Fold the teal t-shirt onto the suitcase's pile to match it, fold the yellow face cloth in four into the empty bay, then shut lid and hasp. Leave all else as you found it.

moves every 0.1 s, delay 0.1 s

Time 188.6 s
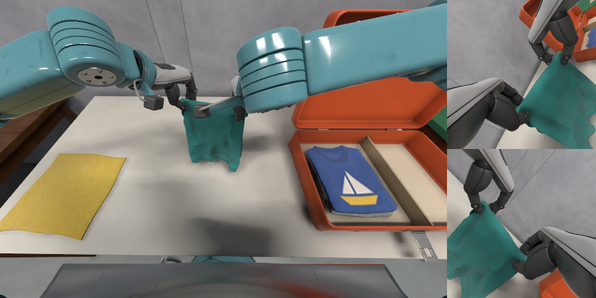C555 R511564323502598518497482598005t517540622i520560625m504560625e583517298 L476564332505598517449517415004t515460622i521441624m504440624e392541286 E500554

R503480501501496500500 L502480494501495500500
R504481501502495500500 L502481494501495500500
R504481500502495500500 L502481495502495500500
R504482501501495500500 L503482495502495500500
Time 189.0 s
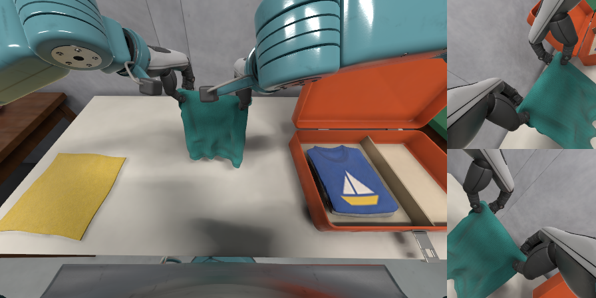C555 R512556323502598520490480598005t517540622i520560625m504560625e587512295 L477555330504598519456519412004t515460622i521441624m504440624e394536288 E500554

R505483502501495500500 L503483495501495500500
R505484502501495500500 L504484495501495500500
R504484501501495499500 L504484496501496500500
R504485501501496499500 L503485496501496500500e508486503
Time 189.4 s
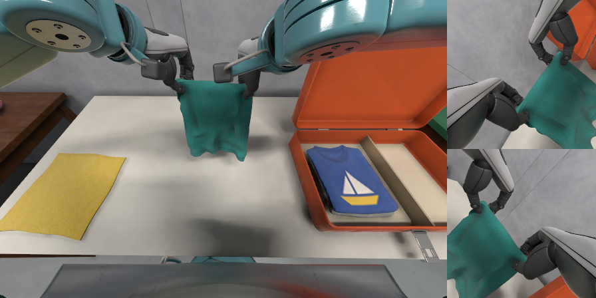C555 R514548324500598522483479596005t517540622i520560625m504560625e591510293 L478548328503598522462521410004t515460622i521441624m504440624e398531291 E500554

R504486502501496500500 L503486496501495500500
R504487502501496501500 L503487496501496500500
R504489502501496500500 L503489497501497500500
R503490502501496500500 L502490498500497500500
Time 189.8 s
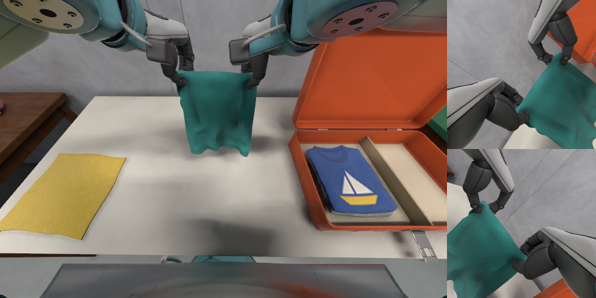C555 R516543325499597523477477595005t517540622i520560625m504560625e595509291 L479543326502597523468523408004t515460622i521441624m504440624e401527292 E500554

R502491502501497500500 L502491498500497500500
R502493501500498500500 L502493498500497500500
R501496501 L501496499
hold
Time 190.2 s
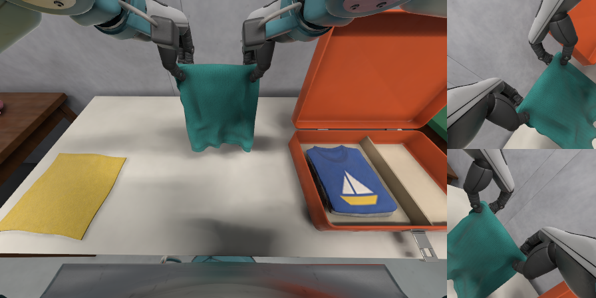C555 R516540326498597524474477594005t517540622i520560625m504560625e597509289 L480539326501597524472523407004t515460622i521441624m504440624e404524293 E500554

R500500500
hold
hold
hold
